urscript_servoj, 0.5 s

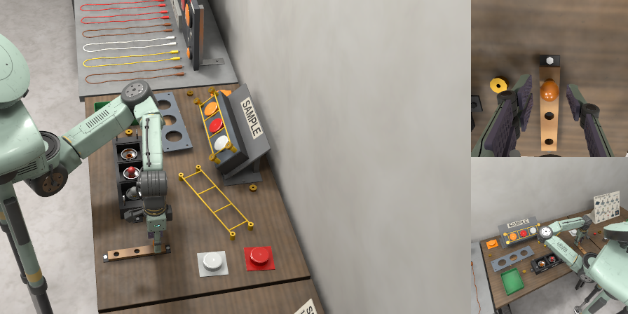R joints -12 107 79 127 -111 -89 -96, 438 -298 52, -1 1 -100, -35 -94 0, 44. Torso joints 615. Base. Camera -10 -1256 1423, 43 58 -70, 83 -55 6
servoj([-0.2131, 1.8639, 1.3737, 2.2138, -1.9288, -1.5497, -1.6697])
rq_move(161)
set_torso([0.615])
set_base([0.000, 0.000, 0.0000])

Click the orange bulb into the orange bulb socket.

servoj([-0.2149, 1.8619, 1.3758, 2.2145, -1.9258, -1.5485, -1.6683])
rq_move(224)
